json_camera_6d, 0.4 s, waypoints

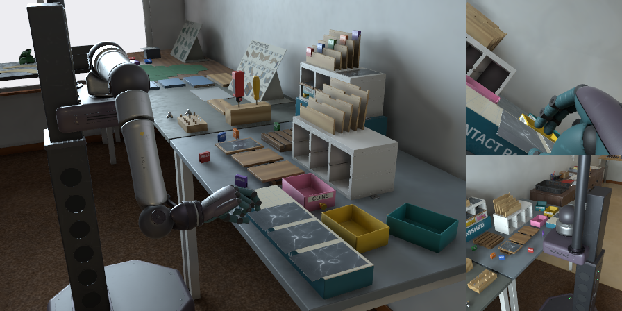R 39 139 1163, 74 45 50, 55 -83 -7, 24, tips 15 27 124, 23 66 125, 6 67 125, -10 40 66, -21 39 60. Base. Camera 630, -3 -93 -36
{"arm": {"position": [0.039, 0.139, 1.163], "rotation": [-0.388, -0.326, 0.862, 0.550, -0.832, -0.067], "gripper": 0.024, "thumb": [0.015, 0.027, 0.124], "index": [0.023, 0.066, 0.125], "middle": [0.006, 0.067, 0.125], "ring": [-0.010, 0.040, 0.066], "little": [-0.021, 0.039, 0.060]}, "base": [0.000, 0.000, 0.000]}

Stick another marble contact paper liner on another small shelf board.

{"arm": {"position": [0.066, 0.150, 1.180], "rotation": [-0.383, -0.323, 0.865, 0.507, -0.857, -0.096], "gripper": 0.024, "thumb": [0.015, 0.027, 0.125], "index": [0.023, 0.066, 0.125], "middle": [0.006, 0.066, 0.125], "ring": [-0.010, 0.040, 0.067], "little": [-0.021, 0.039, 0.060]}, "base": [0.000, 0.000, 0.000]}
